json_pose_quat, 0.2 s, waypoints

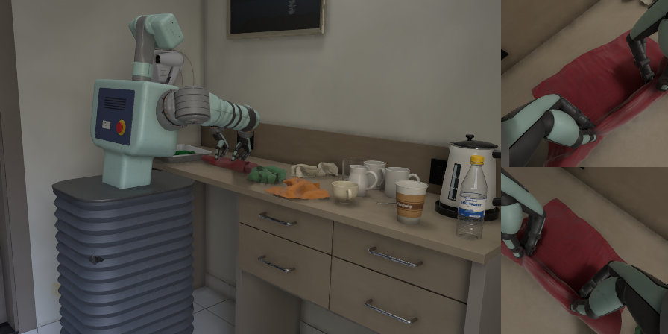R 555 94 882, -55 23 -80, 82 -3 -58, 2, tips 13 27 105, 14 42 105, 5 41 106. L 562 217 872, -57 -18 -80, -82 4 57, 0, tips 12 -31 105, 18 -42 105, 2 -40 106. Base. Camera -797 -1386 1259, 68 70 -20, 72 -70 2
{"right": {"position": [0.555, 0.094, 0.882], "rotation": [0.287, -0.706, -0.633, 0.135], "gripper": 0.002, "thumb": [0.013, 0.027, 0.105], "index": [0.014, 0.042, 0.105], "middle": [0.005, 0.041, 0.106]}, "left": {"position": [0.562, 0.217, 0.872], "rotation": [0.278, 0.677, -0.666, -0.145], "gripper": 0.000, "thumb": [0.012, -0.031, 0.105], "index": [0.018, -0.042, 0.105], "middle": [0.002, -0.040, 0.106]}, "base": [0.000, 0.000, 0.000]}

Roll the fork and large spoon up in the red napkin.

{"right": {"position": [0.557, 0.093, 0.876], "rotation": [0.297, -0.704, -0.627, 0.149], "gripper": 0.000, "thumb": [0.014, 0.047, 0.098], "index": [0.016, 0.031, 0.101], "middle": [0.004, 0.035, 0.102]}, "left": {"position": [0.564, 0.218, 0.871], "rotation": [0.292, 0.674, -0.660, -0.162], "thumb": [0.014, -0.050, 0.098], "index": [0.016, -0.027, 0.099], "middle": [0.004, -0.034, 0.102]}, "base": [0.000, 0.000, 0.001]}
